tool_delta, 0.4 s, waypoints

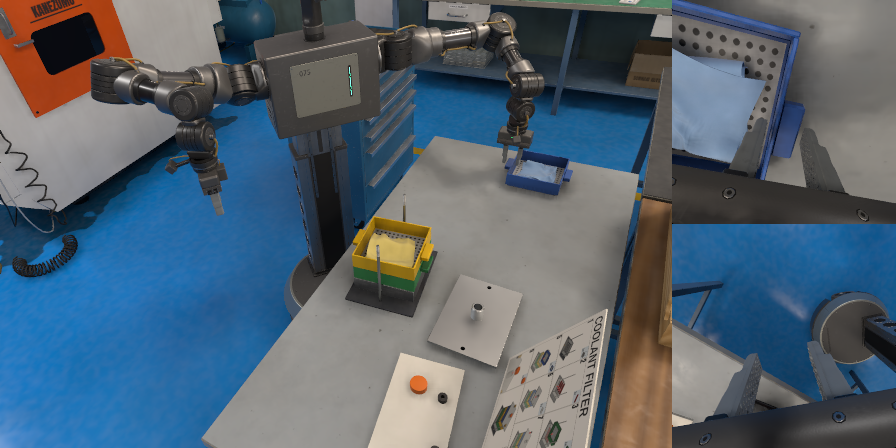R -388 749 1013, 0 100 0, -31 0 95, 49. L 546 987 1469, 0 100 1, -87 -1 50, 36. Base. Camera 1041, -6 64 77, 100 9 0

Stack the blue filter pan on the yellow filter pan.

R500500500 L501499512500500500500 B500500500
